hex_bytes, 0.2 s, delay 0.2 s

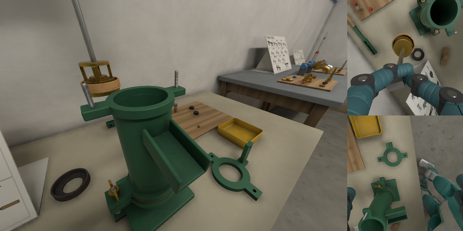R 197 -73 164, -1 100 0, 48 1 -88, 126, tips 0 -75 146, 12 74 147, -12 74 147. L -158 -131 265, -2 100 1, 7 1 -100, 0, tips 0 4 144, 12 2 142, -12 -26 149. Base. Head 0 30. Camera 311, 0 50 87, 100 0 0

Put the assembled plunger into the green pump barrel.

8008008008008008000008008008008008008008008008008FB90A6E081D80D784FFF800800800800800800800800800800800800800800
